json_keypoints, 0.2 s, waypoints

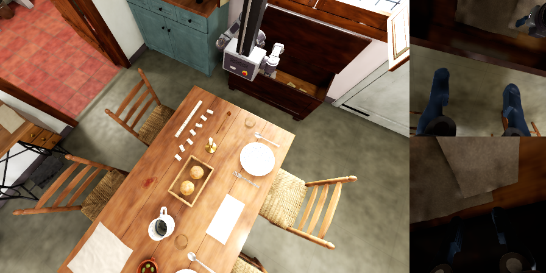R 349 -195 322, -24 0 -97, -1 -100 0, 38. L 252 -44 596, 0 0 -100, 0 -100 0, 72. Base. Camera -1061 -342 1927, 27 21 -94, 52 -85 -5
{"right": {"points": [378.4, -195.2, 438.9, 349.6, -166.4, 322.4, 348.8, -223.9, 322.6]}, "left": {"points": [251.5, -44.2, 715.8, 251.5, -90.1, 595.8, 251.5, 1.9, 595.9]}, "base": [0.0, 0.0, 0.000]}

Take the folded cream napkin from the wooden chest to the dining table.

{"right": {"points": [371.1, -199.3, 378.8, 342.6, -170.5, 262.3, 341.8, -228.0, 262.4]}, "left": {"points": [251.4, -44.2, 715.3, 251.4, -90.1, 595.3, 251.4, 1.9, 595.4]}, "base": [-0.4, 0.0, 0.000]}
